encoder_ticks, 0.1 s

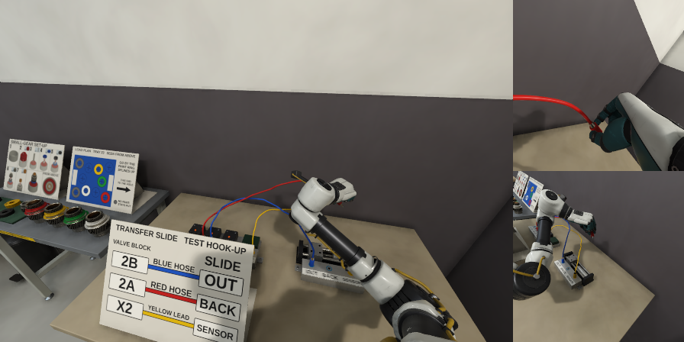R joints 10 50 110 -15 -106 83, 394 -587 238, 18 -46 -87, 0 -89 46, 3, tips 15 35 125, 16 60 126, 7 45 63, -10 43 56, -22 42 51. Torso joints 386. Base. Head -31 28. Camera 77 -53 655, 74 -46 -49, -52 -85 1
2157,2615,3305,1877,847,2996,3,15,35,125,16,60,126,7,45,63,-10,43,56,-22,42,51,386,0,0,2048,1690,2368

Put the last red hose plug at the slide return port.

2115,2602,3348,1821,824,3114,0,18,52,118,19,42,120,7,44,63,-10,43,56,-21,42,51,386,0,0,2048,1690,2368
